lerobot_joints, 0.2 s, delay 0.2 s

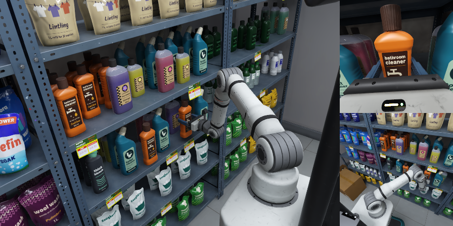R joints 42 72 92 -35 -76 10, 675 -390 133, 99 -14 -1, -14 -99 -1, 76. Torso joints 592. Base. Camera -80 721 921, 54 -69 -49, -81 -58 -6
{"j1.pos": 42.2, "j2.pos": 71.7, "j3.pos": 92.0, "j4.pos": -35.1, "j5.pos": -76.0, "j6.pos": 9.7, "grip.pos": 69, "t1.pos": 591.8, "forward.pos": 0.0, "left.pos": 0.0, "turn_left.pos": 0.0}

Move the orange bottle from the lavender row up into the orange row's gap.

{"j1.pos": 46.4, "j2.pos": 66.7, "j3.pos": 108.2, "j4.pos": -38.3, "j5.pos": -85.8, "j6.pos": 3.5, "grip.pos": 60, "t1.pos": 592.1, "forward.pos": 0.1, "left.pos": 0.0, "turn_left.pos": 0.0}
